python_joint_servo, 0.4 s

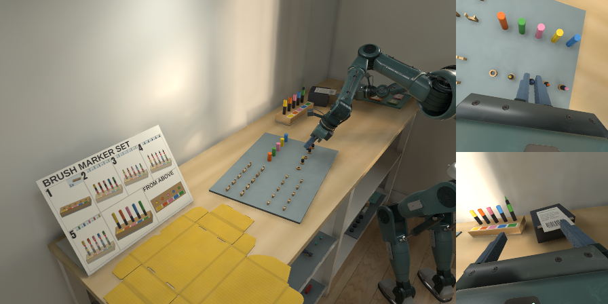R joints 80 -9 -114 47 -45 -16 -34, 654 209 108, 67 72 -18, 73 -68 0, 110. L joints 105 17 110 120 -58 -65 77, 238 617 77, 35 36 -87, 71 -70 0, 12. Torso joints 351. Base. Camera -836 1264 795, 82 -23 -53, -27 -96 0
right.servo_j([1.388, -0.165, -1.998, 0.816, -0.781, -0.282, -0.599])
right.gripper.move(0.110)
left.servo_j([1.838, 0.292, 1.912, 2.087, -1.017, -1.137, 1.337])
left.gripper.move(0.012)
torso.move(0.351)
base.move(0.000, 0.000, 0.000)

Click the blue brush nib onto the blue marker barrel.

left.servo_j([1.863, 0.227, 1.901, 2.088, -1.052, -1.119, 1.380])
left.gripper.move(0.000)
